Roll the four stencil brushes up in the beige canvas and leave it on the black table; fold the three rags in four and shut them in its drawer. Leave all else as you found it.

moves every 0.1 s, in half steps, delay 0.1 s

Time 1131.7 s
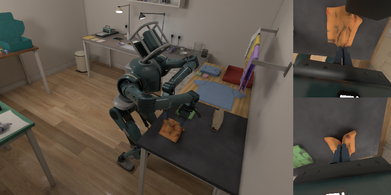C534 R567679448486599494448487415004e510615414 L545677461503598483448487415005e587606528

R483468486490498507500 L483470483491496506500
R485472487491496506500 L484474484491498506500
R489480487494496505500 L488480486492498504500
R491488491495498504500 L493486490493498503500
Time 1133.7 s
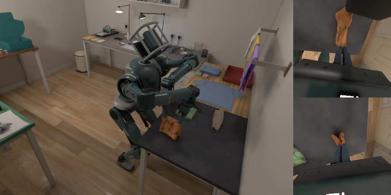C534 R563673445481597487451479415004e508611415 L542672457500597476451479416005e586605529

hold
hold
hold
hold
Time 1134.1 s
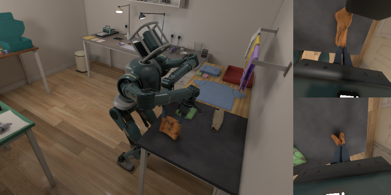C534 R563673445481597487451479415004e508611415 L542672457500597476451479416005e586605529

hold
hold
hold
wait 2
R504502508496500502500 L503502507496500502500
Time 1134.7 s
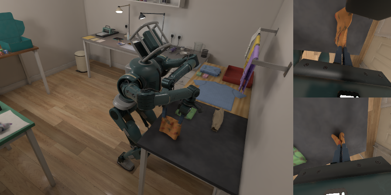C534 R563673445481597487451479415004e508611415 L542672457500597476451479416005e586605529

R507504517492500504500e527486517 L507506515492500504500
R512508524488500506500 L512510524490500507500
R515510528488500506500 L513512527489500509500
R516514529489500505500 L515514528490500507500
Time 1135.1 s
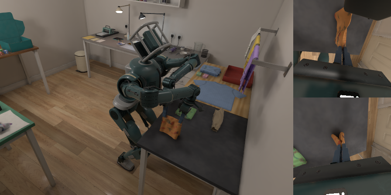C534 R566675450478595480452471417004e516609419 L544674462496595469452471417005e593605535

R515516528492500504500 L515516528492500504500
R516518526495500504500 L515520528495498504500
R516520526496500502500 L516520526495500504500e520502527
R516522526496500502500 L516520526496500502500
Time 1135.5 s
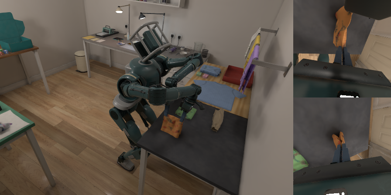C534 R569678456475594475452466419004e525609424 L547678468493593464453465419004e599606541

R516524526495500504500 L516522526496500502500
R515524523496500502500 L514522525496500502500
R514522525496500502500 L515522523496500502500
R514522525 L514524525
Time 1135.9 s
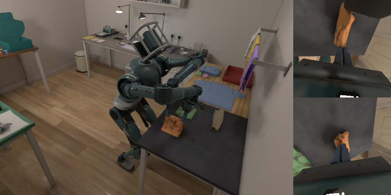C534 R572684461473592472453462420004e532611429 L550683473492592462453462420004e603608547

R514524525497500500500 L514524525499500502500
R514526525497500500500 L515524523499500502500
R514526525 L515526523499500502500
R515526523499500502500 L512526524496500502500
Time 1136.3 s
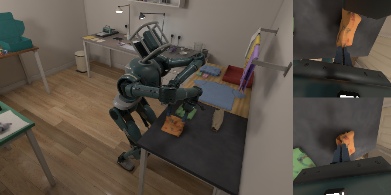C534 R575688466473592471453461421004e538614434 L553687478491592461453461420004e606611551

R514526522 L512524524
R515526523497500500500 L514524522e512510518
R515526523 L514526522499500502500e510508520
R512526524 L512526524
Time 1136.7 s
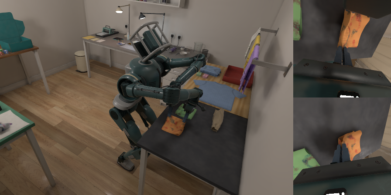C534 R579695472472591469454459421004e544618439 L556694484490591459454459421004e609613556

R511526523499500502500 L514524522
R512524521 L512524521499498502500
R512522518 L512522518
R509518514 L509516514
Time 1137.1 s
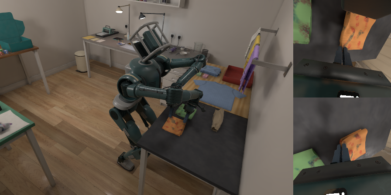C534 R581700476471591469454458422004e548622444 L559699488489590458455458421004e612617560

R506512509 L506510509
R504506505497498500500 L502506504498500499500
hold
R500500500500500500500
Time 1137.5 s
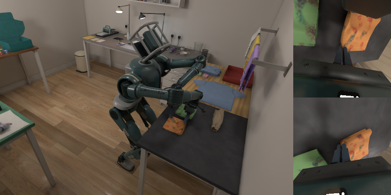C534 R582702478471590468455457422004e549623446 L560701490490590458455458421004e613618561

L500500500
hold
hold
R500500503503500500510 L503500502500502500510
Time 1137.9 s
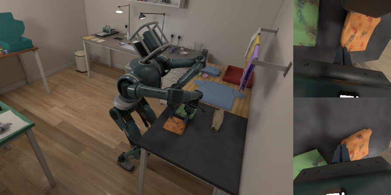C534 R582702478471590468454458422004e549623445 L560701490490590458454458422004e613618561

R502500504504502498516 L505500504503502500515
R503500507504502498500 L507500507504500498500
R504500508504500498510 L506500509504500498510
R506500509505500496500 L506500509505500496500
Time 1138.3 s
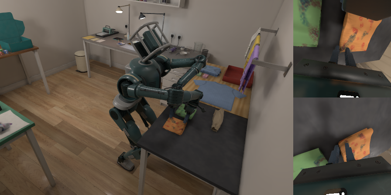C534 R583702479473592472453462421026e549623445 L561701491491591460453461421026e613617562

R507498510508500496500 L505500511508500496500
R506496509508500496500 L505498511508500496500
R506494509508500496500 L507494510509500494500
R506492512509500494500 L507490510509500494500
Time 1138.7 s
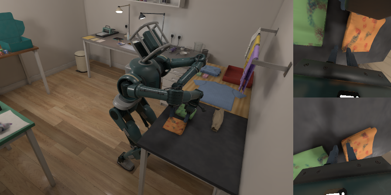C534 R584701481475594477452467419026e548623443 L562700493494594466452467419026e611615561

R506488512510500493500 L507488510510500493500e487472491
R506482509513500492500 L506484509513500492500
R504476508517500490500 L506478509517500490500
R504470505518500488500 L505470506518500488500
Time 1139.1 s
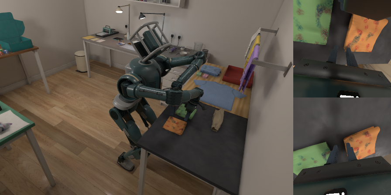C534 R585697483481597486450479416026e545622439 L564696495499597475451478416026e608608559

R504468505517500490500 L503468507517502490500
R502478504512500494500 L502480504512500494500
hold
hold
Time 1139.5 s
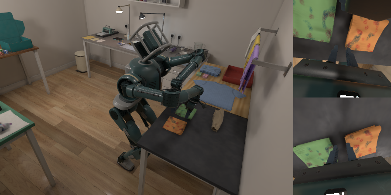C534 R586693484487599495449489415026e541621435 L564692496504599483450488414026e606604556

L500500500
R501500498500500500504 L500498500500502500503
R500494490 L505494504501508496500
R497486480501498496500 L513488507501516491500
R494476471502498494500 L517482510504524488500
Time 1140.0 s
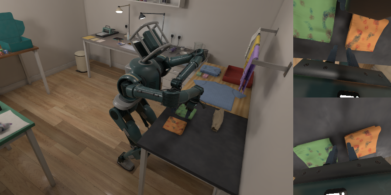C534 R586692483487599495449489415030e540620433 L565691497506598484446489417029e605603557

R494472464502500494500 L521478512506528485500
R494472461502500494500e464480472 L521476512506530482500e489474512
R491474461502500494500 L522478511506532482500e489476512
R489474460503500492500 L523480509506530482500e491482509
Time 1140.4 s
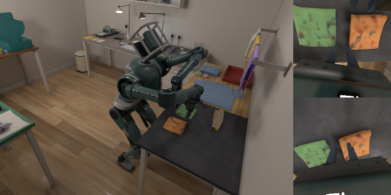C534 R584686475492600496449493414030e532616427 L569686499514598485429500430029e604599560

R486474461503498492500 L523482506504530484500e493484510
R485476459503498492500 L519484504506530485500
R482480460502500494500 L519486504507530483500
R479482460502500497500 L519490501506530482500
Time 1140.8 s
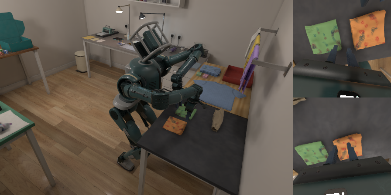C534 R581681466498600499450498414030e522615420 L574682501523596485415512449029e602596562

R478484459502500497500 L518492498507530480500
R476486461 L520492497507528480500
R474486461 L518492496507526480500
R472486463 L518494498508526479500
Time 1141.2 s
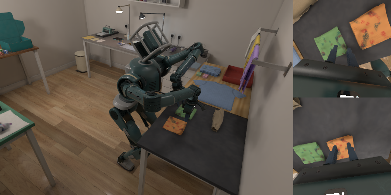C534 R576677457500600500450500414030e513615415 L578680500533593484409527469029e601594561

R471488462 L520494497506528477500
R468488462 L519494494506528477500
R468488462 L519496494507528480500e486486492
R467490464 L519496494507528480500
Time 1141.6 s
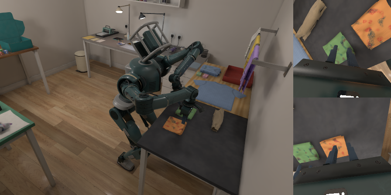C534 R569674448500600500450500414030e503616411 L583679499546587480411545493029e598591559

R466492465 L519496494508526479500
R465492467 L520496492508526479500
R463492469 L520496492507528480500
R463494469 L520496492505528479500
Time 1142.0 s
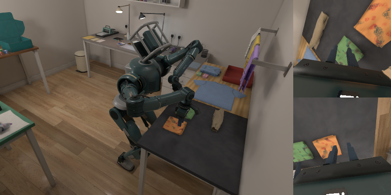C534 R561672441500600500450500414030e493618408 L587678498554580474420558514029e596589558

R462496470e452504495 L521498491506526477500
R464498472 L518498488507524480500
R468498477 L516498492506522485500
R474498481 L512498494504518488500
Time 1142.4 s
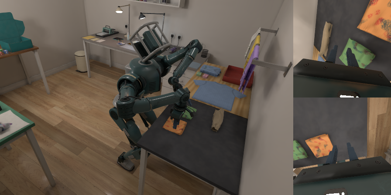C534 R553672435500600500450500414030e483619407 L591678496560573467434568531029e595588558

R482498487 L511500495503512490500
R492500494 L505500496502506494500
hold
L500500500
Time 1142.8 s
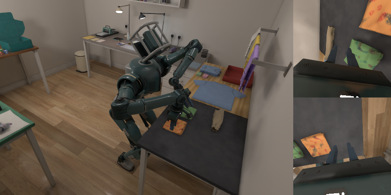C534 R551671433500600500450500414030e480620407 L593678495561571464439571536029e595588558

R500500500
B499500500
B494498500
B484496500
B472493500
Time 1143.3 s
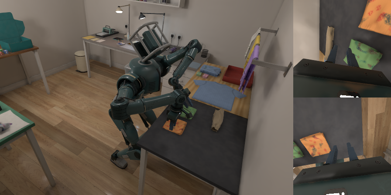C534 R548672434500600500450500414030e477620408 L590678496561571464439571536029e592588558

B460490500
B451487500
B445486501
B441485501
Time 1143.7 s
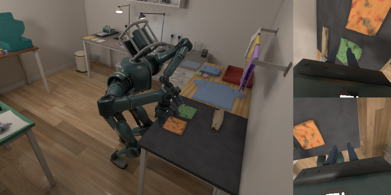C534 R525671440500600500450500414030e457620414 L566678503561571464439571536029e572588564

B438485500
B438484500
B441485500
B445486501
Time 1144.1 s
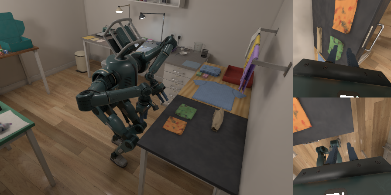C534 R498671448500600500450500414030e431620421 L540678510561571464439571536029e545588572

B452488500
B460490500
B470492500
B481495500
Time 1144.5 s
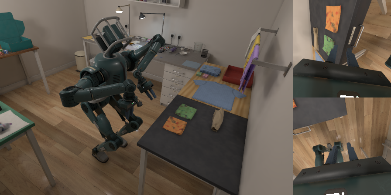C534 R483671453500600500450500414030e412620427 L525677515561571464439571535029e526588577

hold
hold
hold
hold
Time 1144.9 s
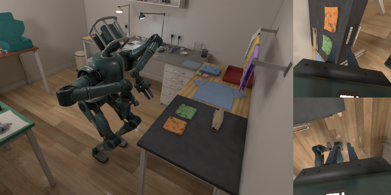C534 R482671453500600500450500414030e411620427 L523678515561571464439571536029e525588577

hold
hold
L500514500500500500496
L501528498
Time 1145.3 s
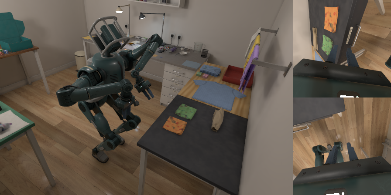C534 R481671453500600500450500414030e411620427 L523679515561571464439571535029e525589577

L501542498498500499500
L502550497
L502554497500500497500
L504552495
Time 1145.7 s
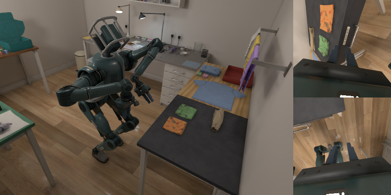C534 R481671453500600500450500414030e411620427 L524689515562570464440572535025e527596569

L505552494498500499500e506538465
L506552495498502499500e505538469
L506552495498502499500e505540472
L506552495498500499500
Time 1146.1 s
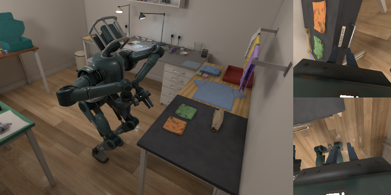C534 R481671453500600500450500414030e411620427 L525701513563569463441573535025e529605562

L509552494
L509552494498500499500e517558487
L510550493e526566499
L513550489e529570508
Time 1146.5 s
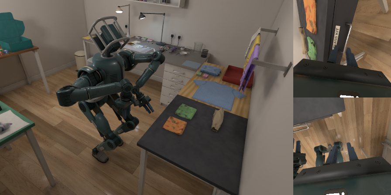C534 R481671453500600500450500414030e411620427 L527712512563568463442574534025e532618559

L515550489e525568510
L518548488498500499500e521566512
L521540488e517558514
L522534486e516550519
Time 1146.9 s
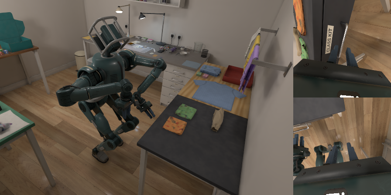C534 R481671453500600500450500414030e411621427 L531723509564567462442574534025e537632562

L519522487e513540519
L515514489e508526513
L509508494e506510509
Le502506504
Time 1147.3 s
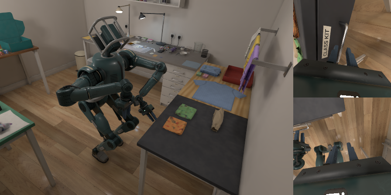C534 R481671453500600500450500414030e411621427 L535727507564567462442574534025e539638565

hold
hold
L504502498
L508506496e503512507
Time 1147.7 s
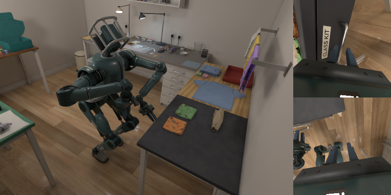C534 R481671453500600500450500414030e411620427 L535727507564567462442574534025e539638565

L510512493e507526515
L513514492e507526515
L513512492e503522510
L512510494e503520510
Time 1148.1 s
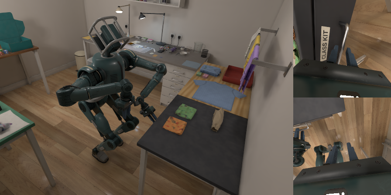C534 R481671453500600500450500414030e411620427 L538730505564567462442574534025e540643568

L508508496e505518514
L505508496e503516510
Le501512506
hold
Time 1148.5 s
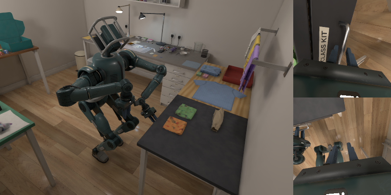C534 R481671453500600500450500414030e411620427 L539731505564567462442574534025e541646570

hold
L500498500500500500474
hold
L500500500
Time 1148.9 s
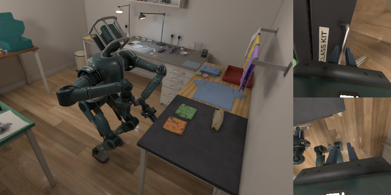C534 R481671453500600500450500414030e411620427 L539731505564567462442574534012e541646570

hold
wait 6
L492502504
L483502510502500501500e501516508
L471502516e502526514
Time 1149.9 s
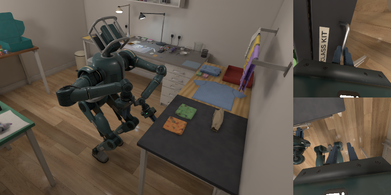C534 R481671453500600500450500414030e411620427 L538731505564567462442574534010e541648571

L466502520502500504500e502520511
L465502522504500505500
L464502523504500505500
L461502524504500505500
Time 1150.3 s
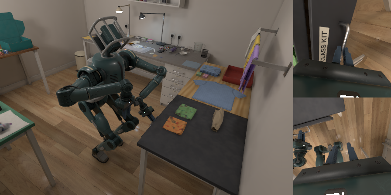C534 R481671453500600500450500414030e411621427 L533731509563568463441573534010e542651572

L464502523505500506500
L464502523504500508500
L464502523504500508500
L464502523505500506500
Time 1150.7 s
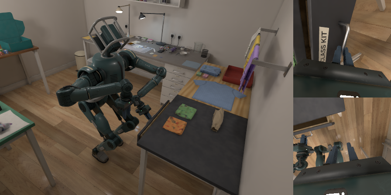C534 R481671453500600500450500414030e411621427 L526731513561571465438570536010e541652573

L464502523505500506500
L462502525504502508500e498500496
L462504525506502509500
L462504525507500510500
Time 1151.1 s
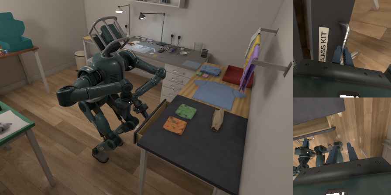C534 R481671453500600500450500414030e411620427 L519731516557574466436567537010e541653572

L462504525507500510500
L462504525507500510500
L462504525507500510500
L462504525507500510500
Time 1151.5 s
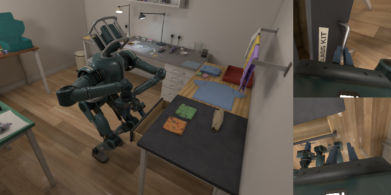C534 R481671453500600500450500414030e411621427 L512731520553579469432561540010e541654572

L462504525507500510500
L461504526509500511500
L461504526509502511500
L462504525509502511500e498504496
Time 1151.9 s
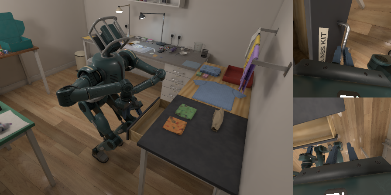C534 R481671453500600500450500414030e411621427 L505731525547584472428555542010e540656572

L464504526509500511500e498504496
L465504524509500511500
L468504524507502510500
L473504520507502507500
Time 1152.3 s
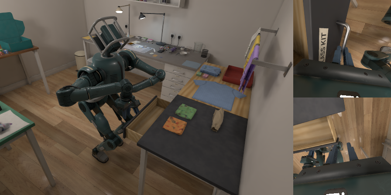C534 R481671453500600500450500414030e411621427 L498731528541588476424548544010e540657571

L481504516505500506500
L487504511
hold
L494504508
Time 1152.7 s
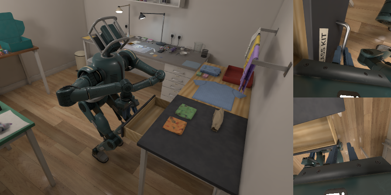C534 R481671453500600500450500414030e411621427 L496731530539589477423545544010e539658571

hold
L495504506503500502510
L497504508503500502508
L499502504502500501513
L501500498
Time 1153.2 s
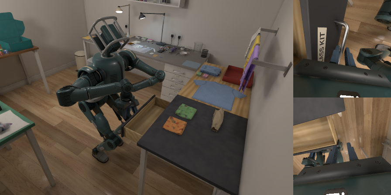C534 R481671453500600500450500414030e411621427 L495732531538590478422544545018e539659572

L501500498
hold
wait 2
L500498500
L492488504
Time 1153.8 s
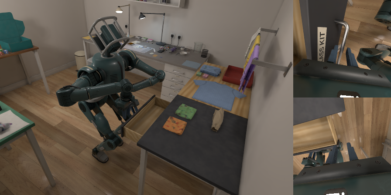C534 R481671453500600500450500414030e411621427 L495731531538590478422544545026e539658571

L486474509500500500504
L487460508500498500500
L491450506499494502500
L498446503496490505500e508472503
